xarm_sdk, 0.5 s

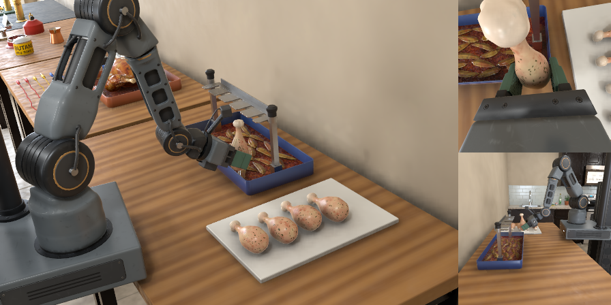R 479 159 97, 83 10 -55, 16 -98 7, 49. Base. Camera 91 -1060 734, 26 86 -44, 94 -33 -10
arm.set_servo_cartesian([479.4, 158.6, 97.1, 172.2, -56.5, 15.8])
arm.set_gripper_position(445)
base.move(0.0, 0.0, 0.0)

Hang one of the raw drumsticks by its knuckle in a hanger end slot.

arm.set_servo_cartesian([464.7, 199.9, 99.1, 180.8, -64.1, 5.8])
arm.set_gripper_position(412)
base.move(0.2, 0.0, 0.0)
